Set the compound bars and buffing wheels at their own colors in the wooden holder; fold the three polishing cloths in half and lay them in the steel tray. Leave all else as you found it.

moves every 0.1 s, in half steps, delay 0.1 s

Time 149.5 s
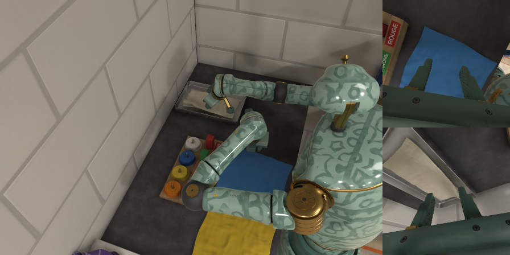C550 R511771508481589543423514437043e582752512 L544772445508595529598499478050e492738378

R549498477484532502500e523430549 L502506487503512499500
R548498479484532502500e523436542 L501504488501512498500
R548496479484532502500e524440535 L501504488501510498500
R550498478486532503500e523442530 L502506487503510499500
R552498477486532503500e524446525 L502504487502512501500
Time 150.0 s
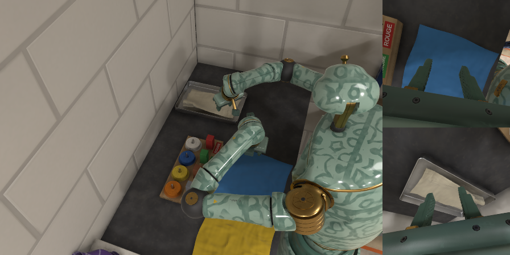C550 R524771502489593535408504461043e588736523 L544774442512595529595498468050e492742373

R554500473489534502500 L500504486502512501500
R555502472493534500503 L499506487503510499500
R559506469497534498500 L502506487501510498500
R560508468498534499500 L502504487501512498500
R563510467501536498500 L501504488503512499500
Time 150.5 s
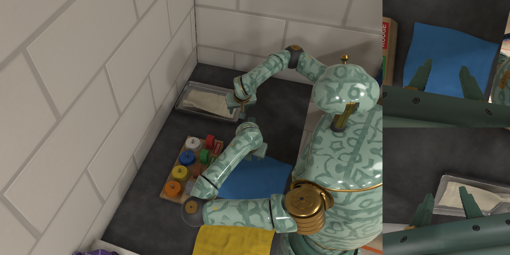C550 R537771496496595532401500488046e592727526 L544775439515594530591499459050e492745369

R563510467501536498500 L501504488502512501500e503518485
R561508466501534498500 L500506486502512501500
R561508466499534497503e498474496 L502506487503510499500
R561508466499536497500e496478495 L502506487501510498500
R561508466501536498500e496478495 L501504488501512498500
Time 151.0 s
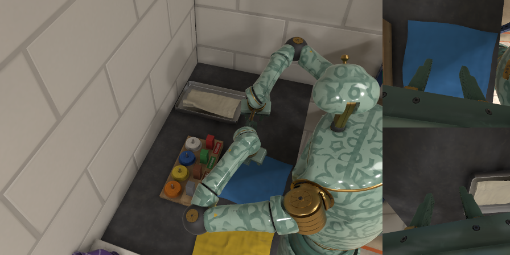C550 R553774487506594532402500519048e592718526 L544777435519594530586499449050e493749364

R561508466501536498500 L501504488503512499500
R561508466501534498500 L502504487502512501500
R558510467501532498500 L502506487502510501500
R553508471501530498500 L501504488503510499500
R545506472499526497500 L499504490501508498500
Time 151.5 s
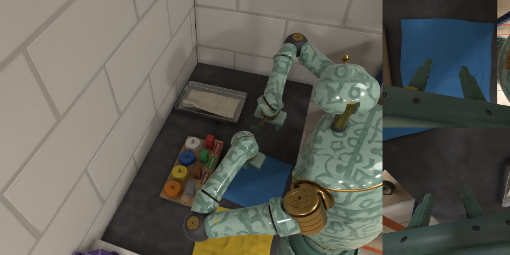C550 R568777478516594530413499549049e591712525 L544778432522593529580500440050e494752360

R537504477498522499500 L501504491500506500500
R528504483500516500500 L502502494500506500500
R521502490500512500500 L501500496
R511500495
R504500498
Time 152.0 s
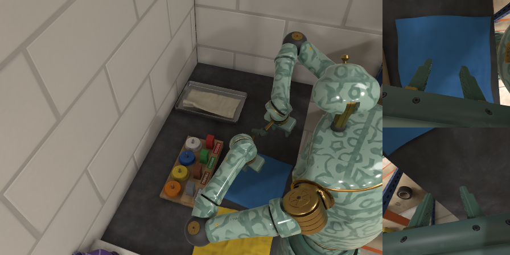C550 R578778472522594526424500564049e590710524 L544779430525593528576499435050e494753357

hold
hold
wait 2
B500500504
B500500517
B500500535
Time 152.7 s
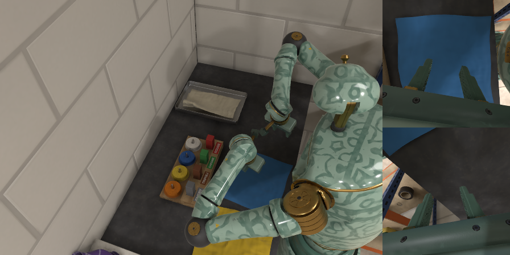C550 R576778471521594526422500563049e587710523 L543779429524593529578499437050e495753355

B500500550
B500500559
B500500562
B500500559
B500500551
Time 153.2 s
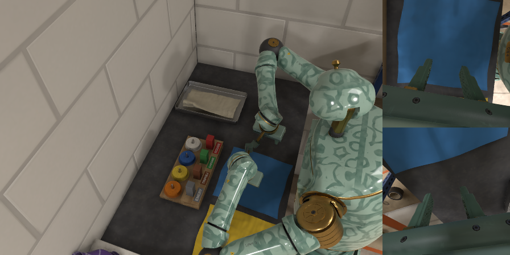C550 R561778460515594530411500545049e561710513 L538779411517593533589499455050e506753329

B500500537
B500500519
hold
hold
hold
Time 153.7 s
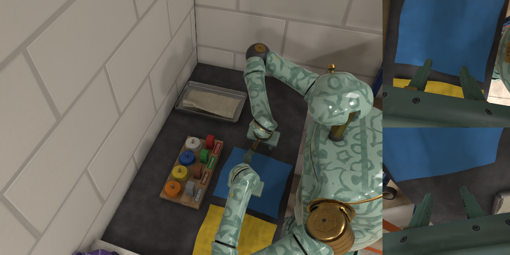C550 R557778456513594531408500539049e553710508 L537779405515593534592499461050e511753321

hold
R501508498 L500508500
R503518499 L500518500
R504528498500502500500 L501528498
R505532496 L500534500
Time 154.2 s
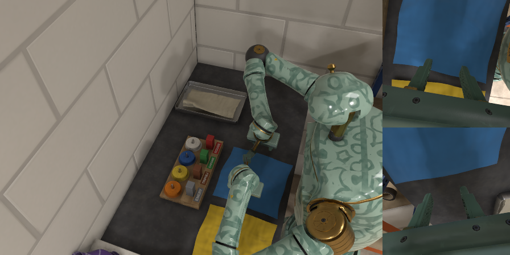C550 R557781456513594531408500539049e552711508 L537782406515593534592499461050e512755321

R505538496 L502540501500502500500
R506544499500502500500 L502544501
R506544499 L500544500
R504540498 L500542500
R502534497e498538499 L500536500501500503500e523532494
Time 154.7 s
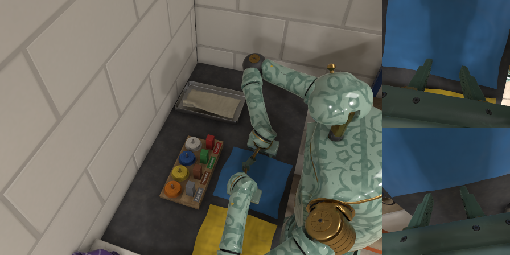C550 R558792455514594531409500541049e550720507 L537793406516593534592499460050e517763319

R501528498 L500528500
R500520500 L500520500
R500514500 L501516498500500500500
R501508498
hold
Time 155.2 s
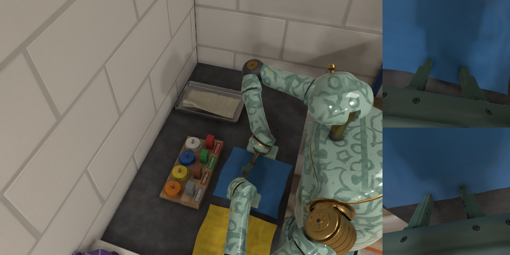C550 R558798455514594532409500541049e550727507 L537799406515593534591500460050e521768318

hold
R503502499500500500494 L503504499500500500492
hold
L500504500
R500502500498500499500 L497504501499500502503
R500502500498500499495 L497504501499500502497
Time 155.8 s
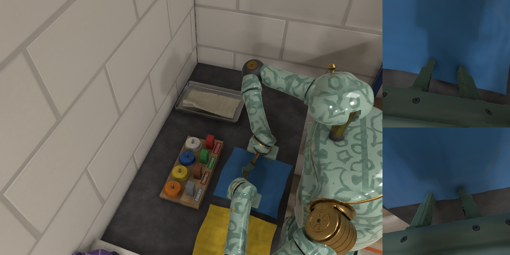C550 R558798455514594532409499540043e550727506 L537799405516593535592500460042e521768318

hold
L500504500
hold
R503502499500500500494 L500504500500500500493
hold
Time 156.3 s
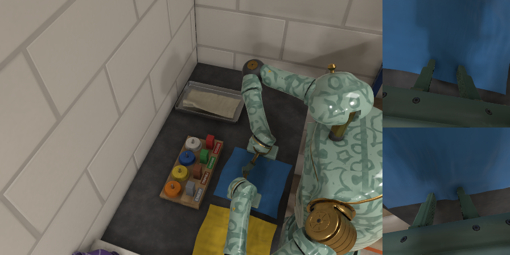C550 R558798455514594531409500540033e550727507 L537799405516593534591500460033e521768318

hold
R500502500498500499496 L498504499499500502495
hold
hold
hold
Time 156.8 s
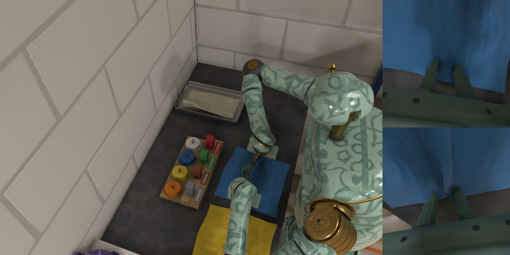C550 R558798455514594531409500540029e550727507 L537799405515593534591500460029e521768318

R502502501500500500493 L497504501500500500494
hold
hold
hold
R500502500501500498496 L500504500499500502495
hold
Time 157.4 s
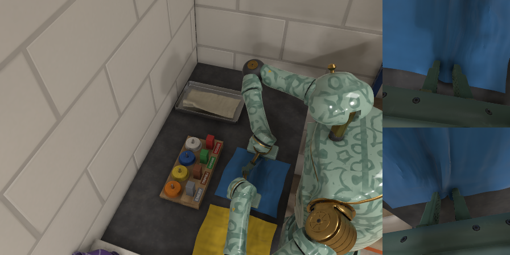C550 R558798455514594531409500540019e550727507 L537799405516593534591500460019e521768318

R500502500500500500500
hold
R500502500500500500494 L500504500500500500494
hold
hold
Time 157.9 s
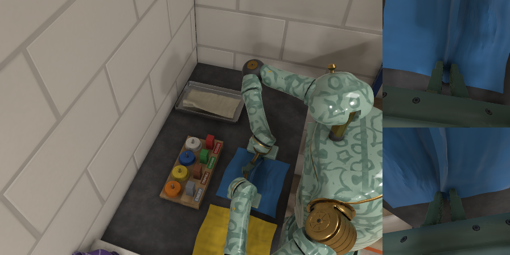C550 R558798455514594531409500540014e550727507 L537799405515593534591500459013e521768318

hold
R502502501500500500493 L497504501500500500493
R502502501500500500493 L497504501500500500493
L500504500499500502495
hold
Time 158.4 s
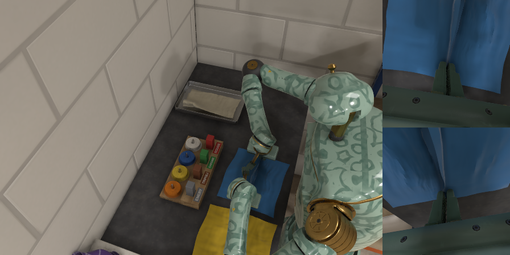C550 R558798455514594532408500540004e550727507 L537799406516592535591500459002e521768318

hold
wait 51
R500492500 L497492501
R499480502 L497480501
R499466502500500500495 L499466502
R499458502 L501458503
